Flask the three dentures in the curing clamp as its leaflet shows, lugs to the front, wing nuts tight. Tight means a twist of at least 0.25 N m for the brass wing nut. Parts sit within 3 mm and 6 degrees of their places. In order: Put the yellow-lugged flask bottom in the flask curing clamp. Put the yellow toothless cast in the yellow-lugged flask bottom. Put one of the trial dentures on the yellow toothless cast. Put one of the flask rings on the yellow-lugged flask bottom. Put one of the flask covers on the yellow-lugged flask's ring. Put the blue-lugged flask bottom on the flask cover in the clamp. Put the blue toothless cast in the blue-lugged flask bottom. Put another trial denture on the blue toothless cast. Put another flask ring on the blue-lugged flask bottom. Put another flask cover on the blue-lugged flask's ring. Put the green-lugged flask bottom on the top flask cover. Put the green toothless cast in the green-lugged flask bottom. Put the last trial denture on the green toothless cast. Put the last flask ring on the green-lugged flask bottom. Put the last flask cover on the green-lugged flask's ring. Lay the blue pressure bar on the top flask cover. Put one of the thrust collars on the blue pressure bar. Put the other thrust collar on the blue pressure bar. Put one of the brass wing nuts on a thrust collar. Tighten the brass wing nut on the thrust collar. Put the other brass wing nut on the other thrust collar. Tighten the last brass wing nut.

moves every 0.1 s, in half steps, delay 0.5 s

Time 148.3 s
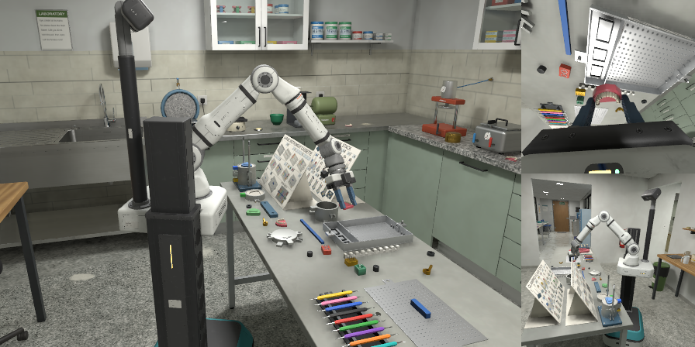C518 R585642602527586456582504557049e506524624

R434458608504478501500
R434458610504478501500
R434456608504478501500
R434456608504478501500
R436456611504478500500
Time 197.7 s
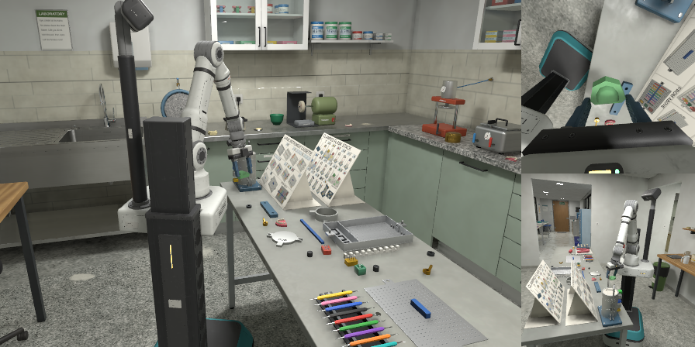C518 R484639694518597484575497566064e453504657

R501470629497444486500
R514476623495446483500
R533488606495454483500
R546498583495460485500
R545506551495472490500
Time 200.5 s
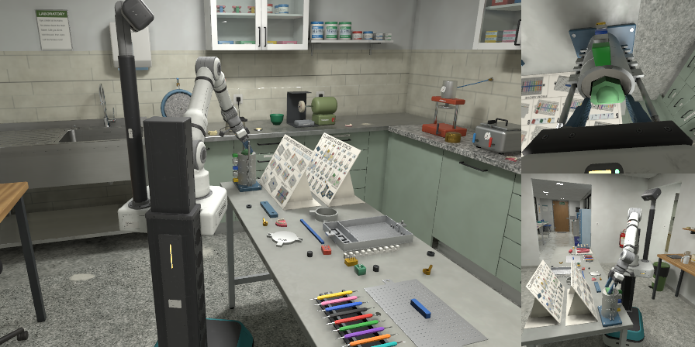C518 R490629762543589513472500596064e449519683

R502502501
R502502501500500500500
hold
hold
hold
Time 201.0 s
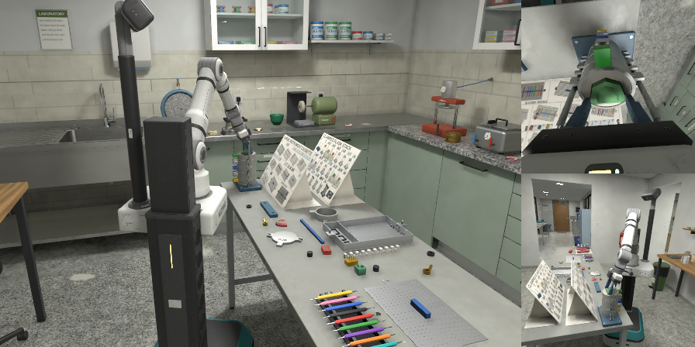C518 R490630761534594510472500596064e452521683

R500500500500500500510
R500500500500500500509
hold
hold
R498496499
R494480498502502501500
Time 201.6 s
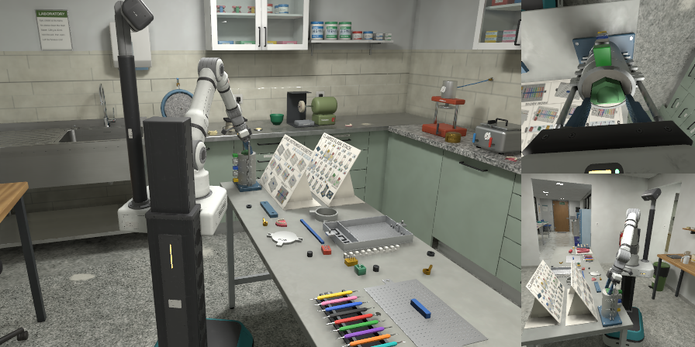C518 R490630762532594509472500596064e452521684

R485464494503506503493
R465464485506520507500
R448474472509534510500
R442482451512546513500
R442490425513556518500
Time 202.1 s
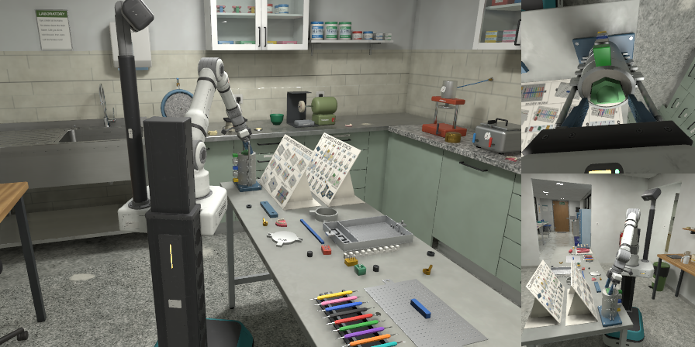C518 R490630762532594509473500596073e452521683

R457502403512562519500
R476514393512566519500
R496526383511570521500
R510532380509574522500
R525534381507576522500
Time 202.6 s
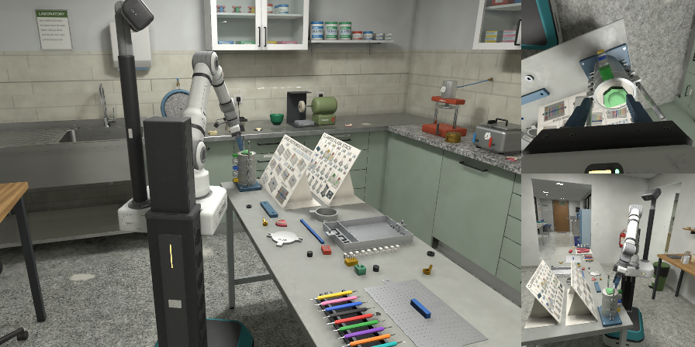C518 R478623753527596509501491600066e448514676

R533536382506576519500
R540540385502576518500
R545540389499576519500
R551542391498576518500
R553542392496576518500
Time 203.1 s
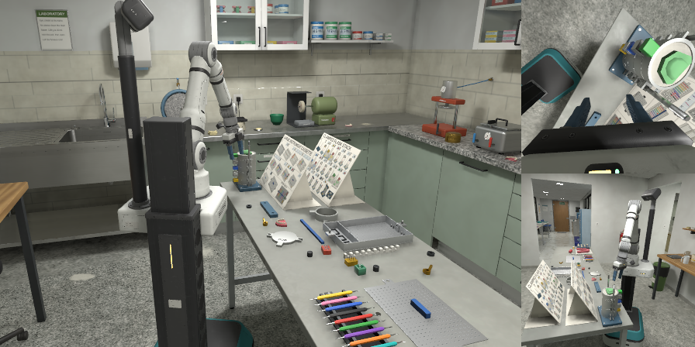C518 R476628723513599506563487577066e448505659

R555542392494576517500
R558542396491576518500
R563544400487576517500
R565544400486576516500
R567544401484576515500
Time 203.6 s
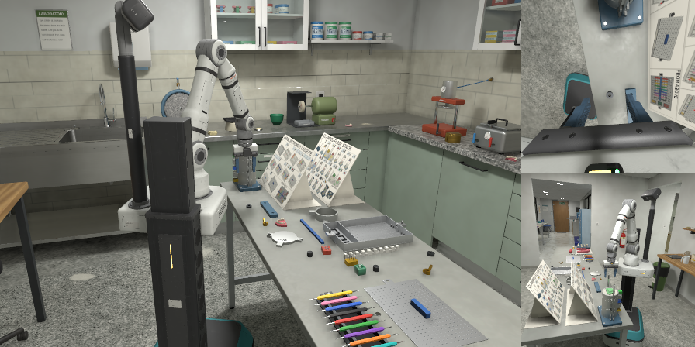C518 R488639693499600503599501516066e457503651

R567546401482576515500
R570546402478574513500
R571546407476572513500
R566542414476568513500
R560538424477560511500
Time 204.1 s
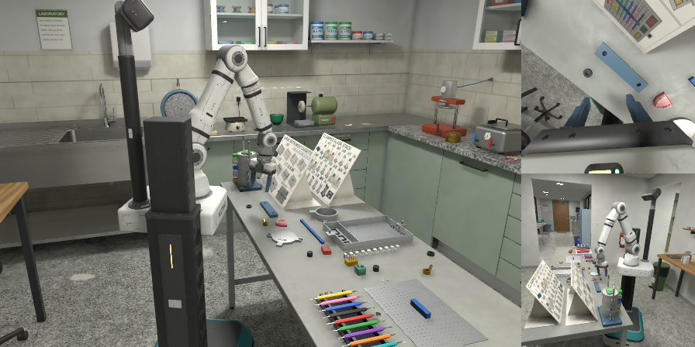C518 R504651666483599500583514446066e477508646

R546528445483544506500
R530520466488526504500
R514510484493512502500
hold
hold
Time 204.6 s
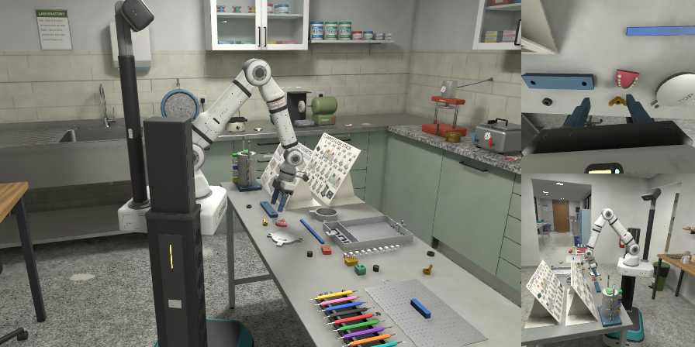C518 R522662642469595498529507404066e500521636

hold
hold
R499516502500500500497
R499534502
R499542502
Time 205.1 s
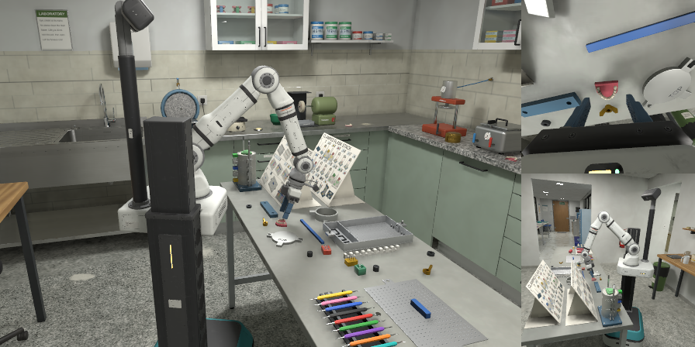C518 R527666636466594496511500401066e508527631

R502536501
R500526500
R500518500
R500510500
hold
hold
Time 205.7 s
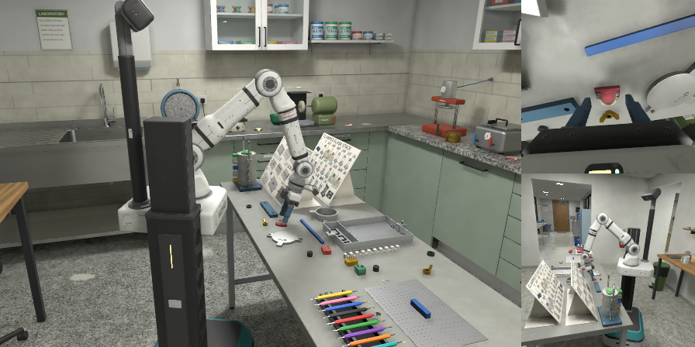C518 R527672636466594496511500401063e512531632

R500498500500500500460
R500500500500500500460
R500500500500500500460
R500500500500500500460
R500500500500500500460
R500500500500500500490
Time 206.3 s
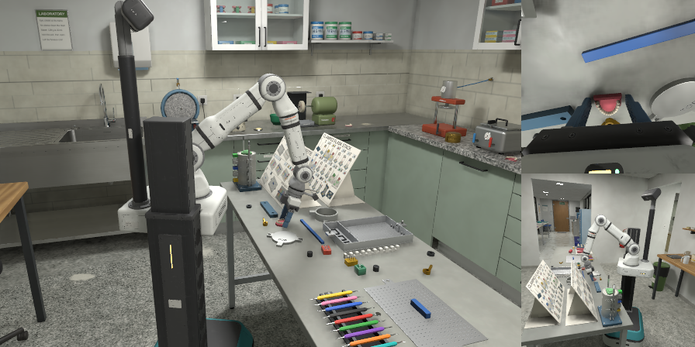C518 R527676636466594496511500401063e514535633

R500500500500500500490
R498498499500500500490
hold
R500500500
hold
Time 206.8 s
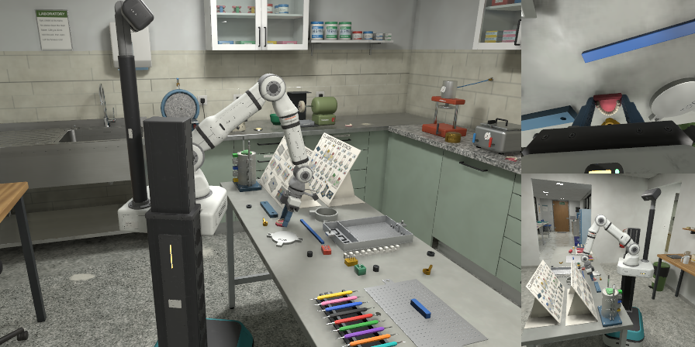C518 R527676636466594496511500401048e514535633

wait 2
R500476500
R499452502
R500444511
R500448528
R499448559500498500500
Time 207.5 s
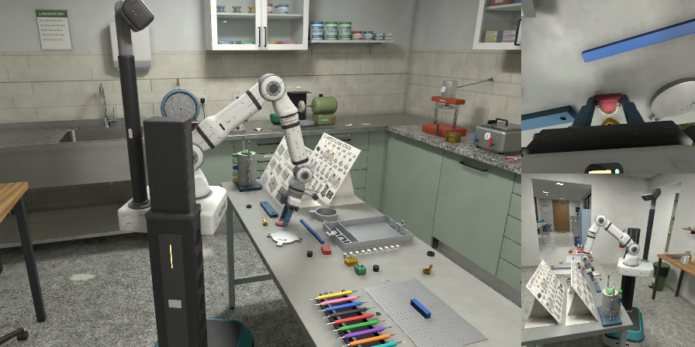C518 R527676636466594496511500401048e514535633

R497446588500496500500
R496446609500494500500
R497446618
R493444621502496501500
R489446622502496501500
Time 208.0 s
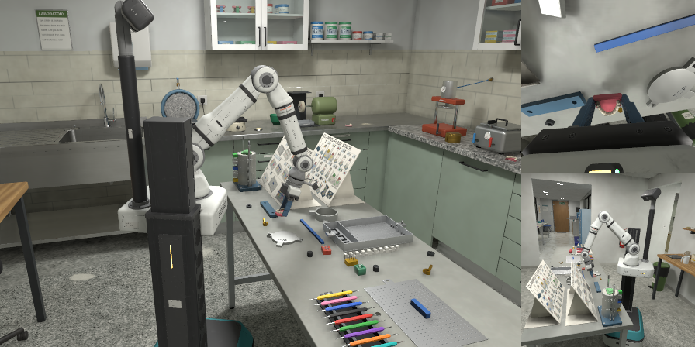C518 R527664640466594496511500401048e508527633

R487448621502496501500
R486448623502496501500
R485450622500496500500
R480452623500496500500
R478454624502496501500
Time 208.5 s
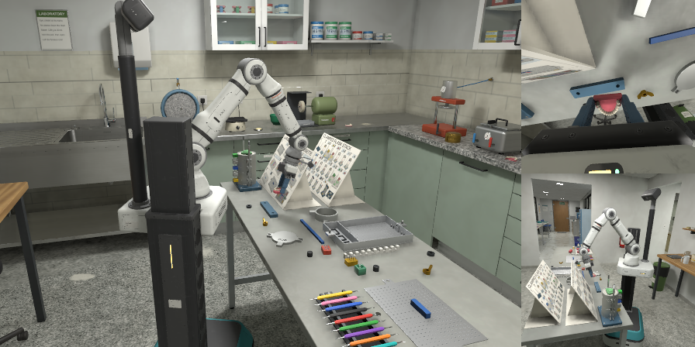C518 R525649670467594494516500401048e496521647

R476456621502496501500
R472458622502496501500
R466460622502496501500
R460462620502496501500
R456466618500496500500
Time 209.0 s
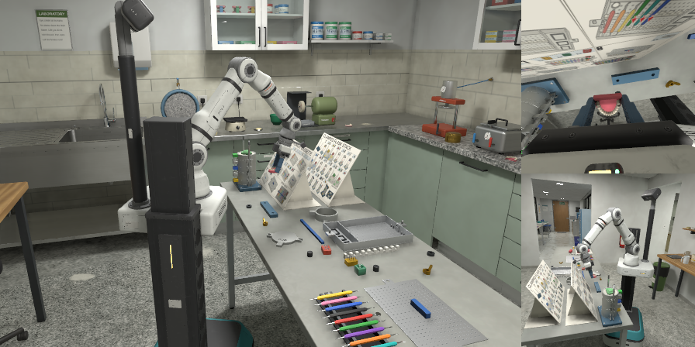C518 R520636703467594493520499402048e487520660

R446472617500496500500
R437480611502496501500
R431490594502496501500
R431500572
R444510543502498501500
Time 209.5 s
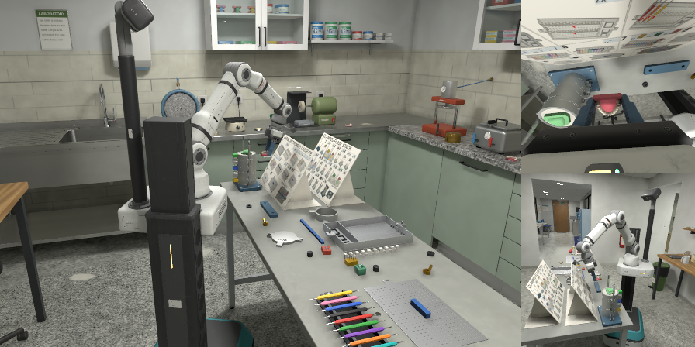C518 R511625735467594492524500403048e480525674

R463512518
R481508506
R490504503
hold
hold
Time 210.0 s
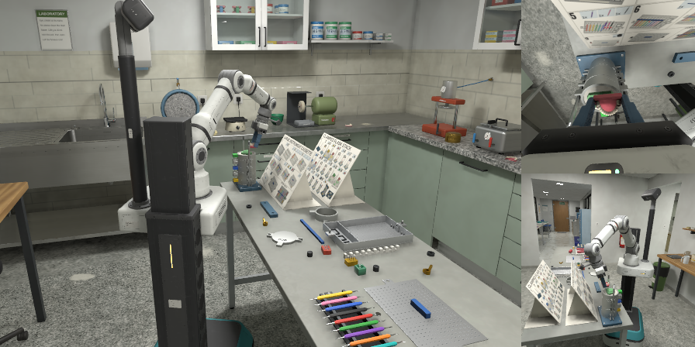C518 R494622760468594490527500404048e473533688

hold
hold
hold
hold
hold
R490508498499500502500
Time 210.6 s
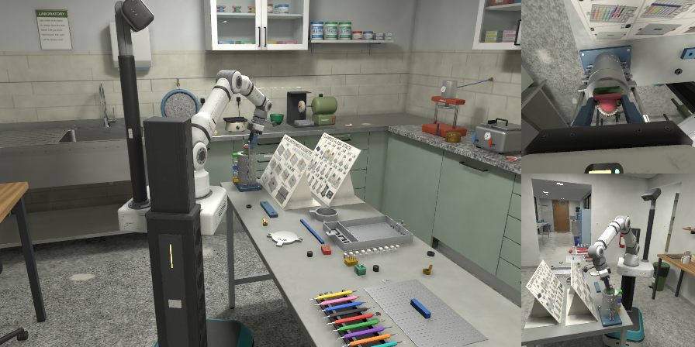C518 R490624761468594491528500404048e471534690

R480516497
R484518498
R494514498
R500514500
R500512500
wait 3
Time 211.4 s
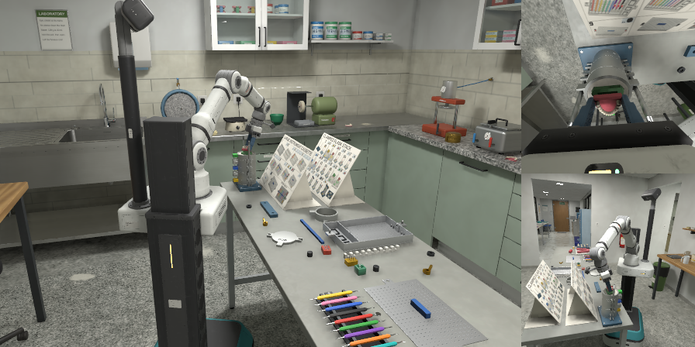C518 R487626761467594491528500404048e470534690

hold
R500500500500500500514
hold
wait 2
R501496498
R504476500
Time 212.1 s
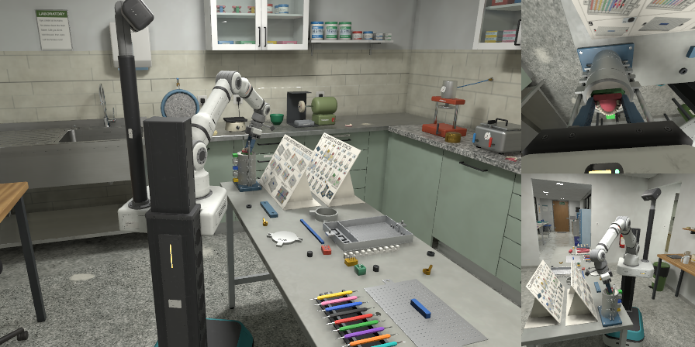C518 R487628761467594491528500404048e470535691

R508452501
R513432500499502497500
R517420494500504496500
R522414480500506494500
R527412463500506494500
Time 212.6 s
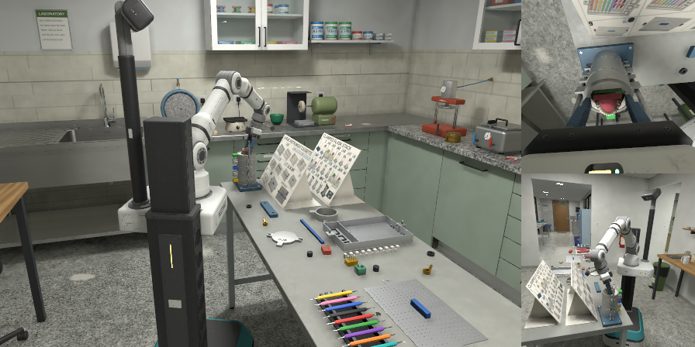C518 R487628761467594491528500404062e470535691

R533418435498508493500
R537432411498508493500
R542456392498508493500
R544480382498508493500
R544504380498508493500
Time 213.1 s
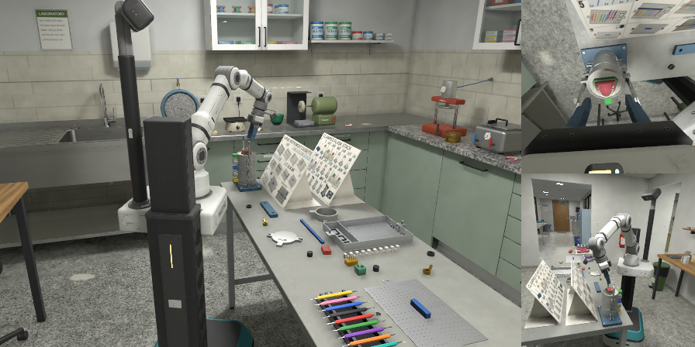C518 R491611760469595491525499403062e469528685

R546520381499508491500
R548534381499508491500
R549542384498508493500
R551550391498508493500
R553556396499508491500
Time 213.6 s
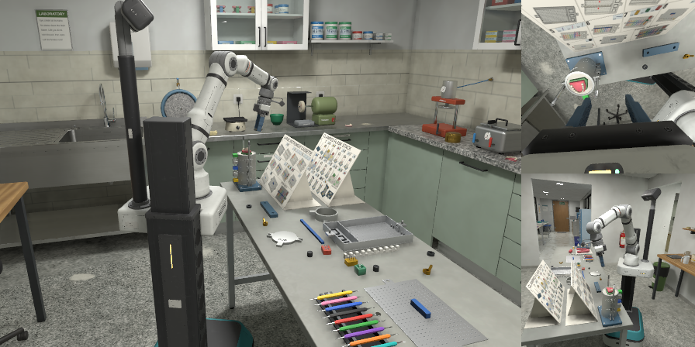C518 R501596736475597493518498402062e467513666

R555562399501508492500
R556566401501508492500
R561572405499510491500
R562574412499510491500
R567578418499508491500
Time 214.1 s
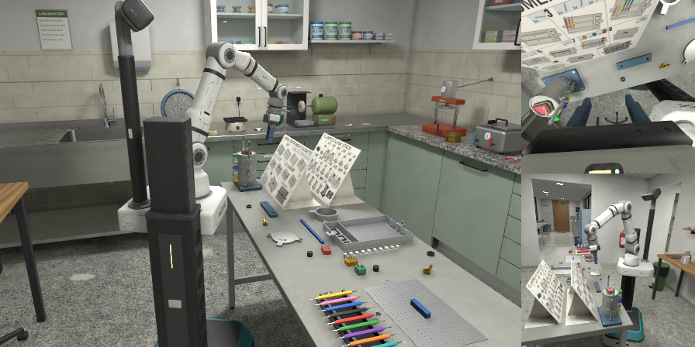C518 R515605705481598495510497401062e467506650

R567582422501508492500
R569584429501508492500
R573584435501508492500
R577586443501510492500
R579590448501510492538
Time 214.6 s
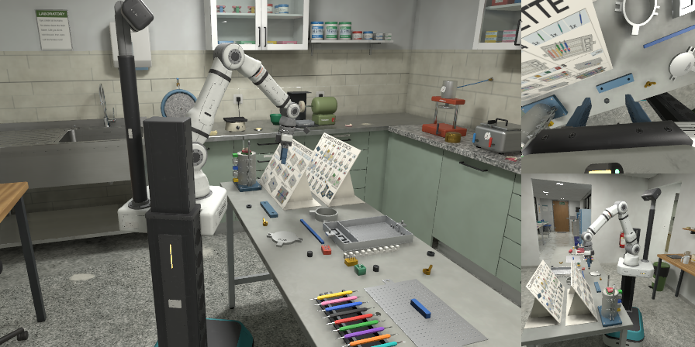C518 R530623679488599497501497400062e476507643

R577586460501508492500
R571580471501506492500
R553560483500506494500
R534540494500504496500
R517518500
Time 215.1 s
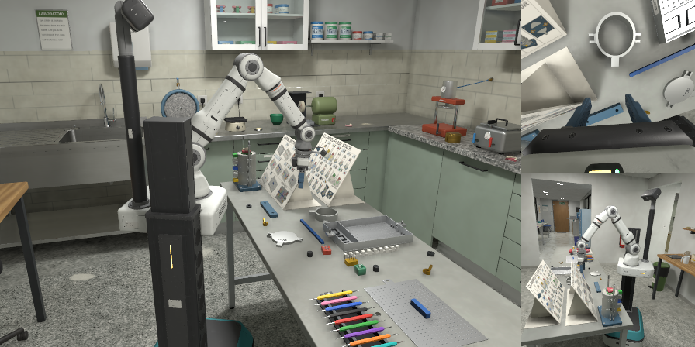C518 R549645661494600499492499400062e495518641

R506506502501500498500
hold
R500500500
hold
hold
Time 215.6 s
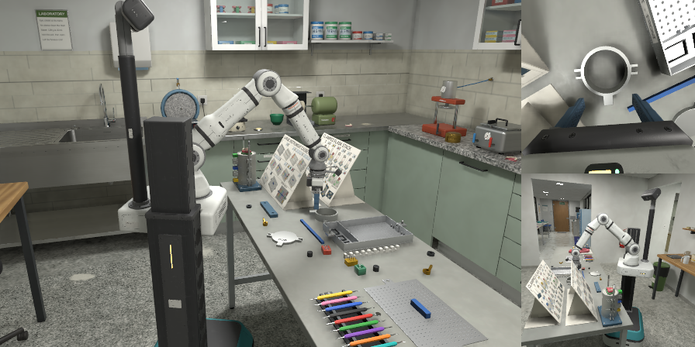C518 R565663654499600500486500401091e510532639

R482514502500500500460
R467530503500500500460
R473542503500500500460
R491544501500500500460
R500538500500500500460
R502526501500500500461
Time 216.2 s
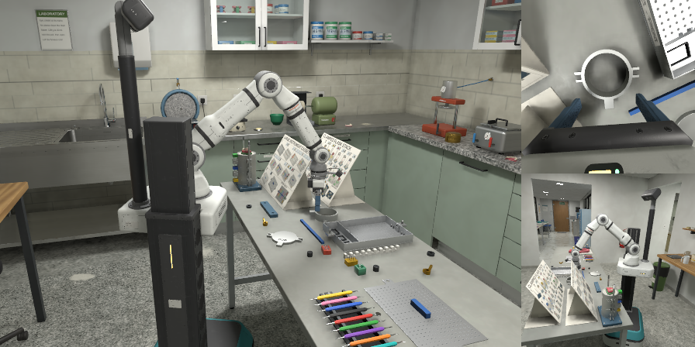C518 R566664654500600500486500401100e511532639

R502512501
hold
hold
R498500499500500500462
hold
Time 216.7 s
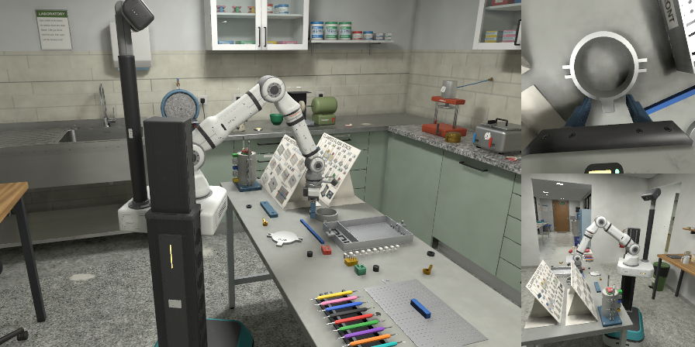C518 R561675654500600500486500401060e514537641

hold
hold
hold
hold
R500476500
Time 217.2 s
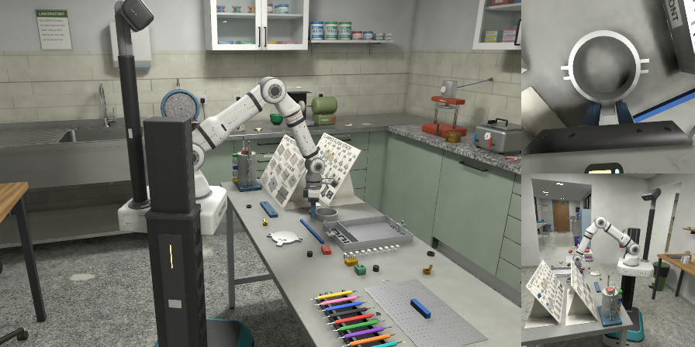C518 R561676654500600500486500401022e515538641

R498452499
R491434495501498498500
R480424490
R461410490500494500500
R441400493500492500500
R427400507500490500500
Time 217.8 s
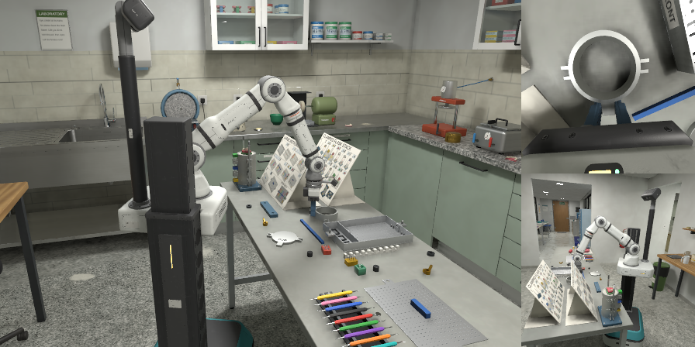C518 R561673654500600500486500401022e514537641

R422404520499490502500
R423414535497490501500
R423422546500492500500
R425428558500492500500
R426432567499492502500
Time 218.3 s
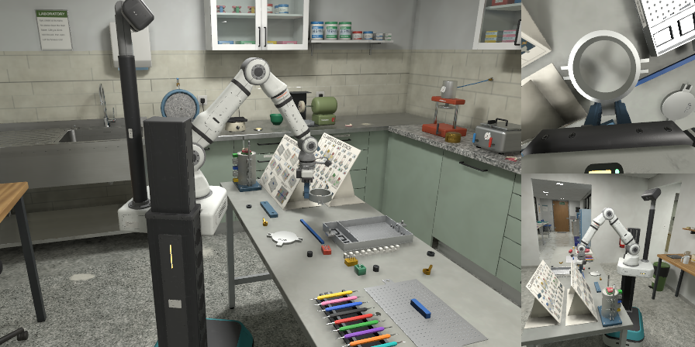C518 R551650652501600501491501400022e499520637

R427438577499490502500
R428444586502490501500
R429448593502490501500
R430452598502490501500
R434458603500492500500
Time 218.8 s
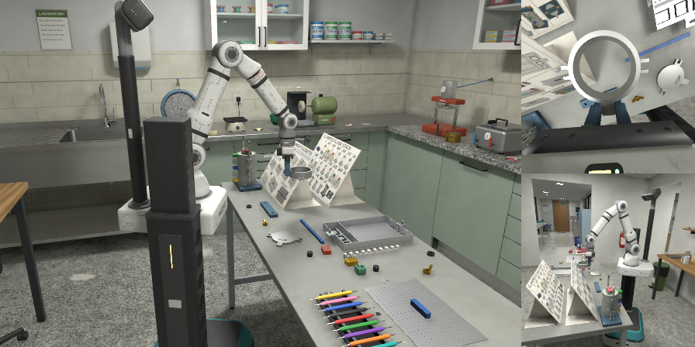C518 R531628664501600500499500400022e474504636

R435464606500492500500
R437468611502490501500
R439472612502490501500
R441476613502490501500
R442480615502490501500
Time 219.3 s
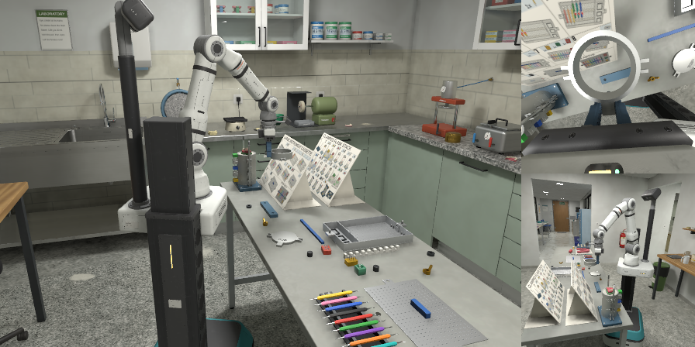C518 R511614687500600500508500400022e457499637

R444482616502492501500
R447486615500492500500
R451490614500492500500
R455492611502492501500
R459496604502492501500
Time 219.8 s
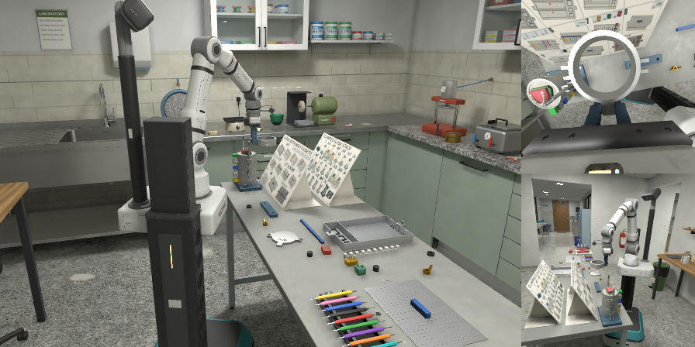C518 R495607716500600500517500401022e453501646

R463498593503492499500
R475502568
R485502539500496500500
R493500519
R496500511
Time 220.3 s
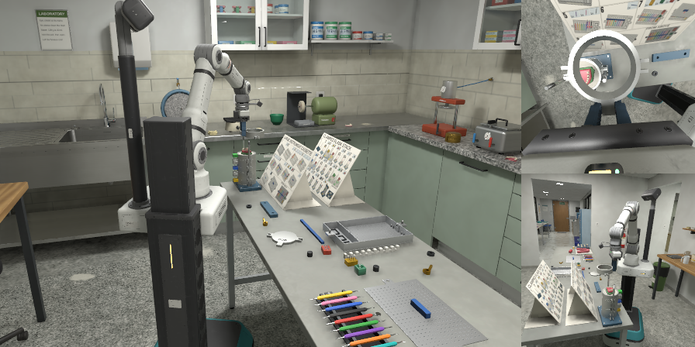C518 R481604745500600500524500403022e452507663

hold
R500498500503500499500
hold
hold
hold
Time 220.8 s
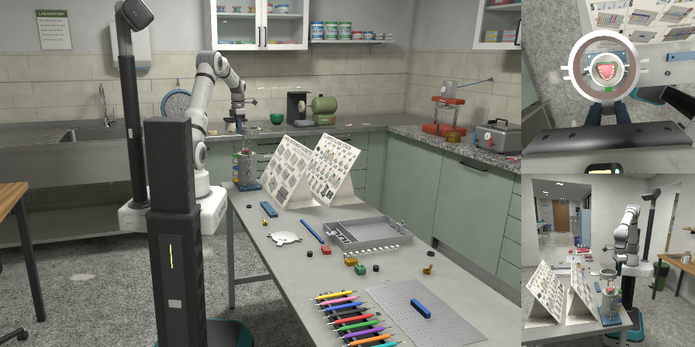C518 R476604758500600499528500404022e452514674

hold
hold
R489506494
R478514490
R476518489499500497500
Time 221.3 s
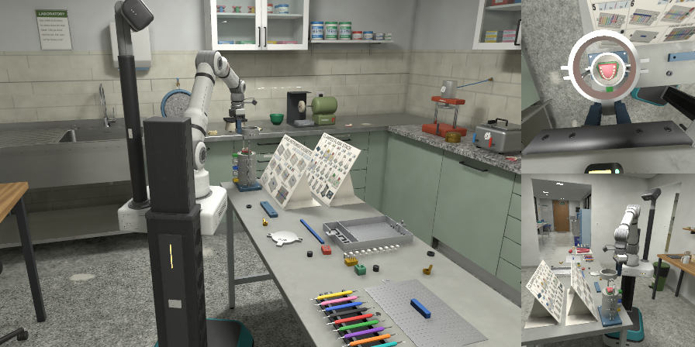C518 R476604758500600501528501404022e452514674

R484516492
R491516497
R496514499
R501512498
R501512498
hold
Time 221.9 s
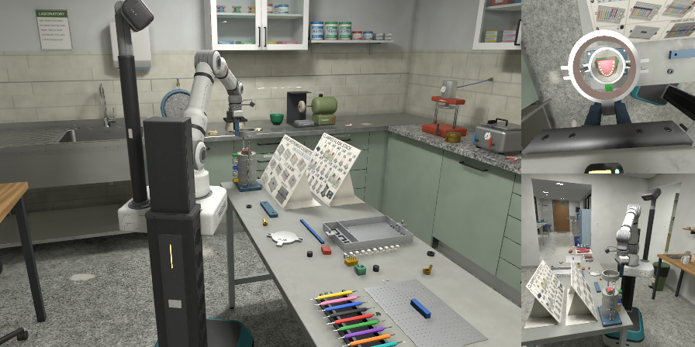C518 R472607757501600500528500404022e450513674

hold
R500498500
hold
hold
R500522500
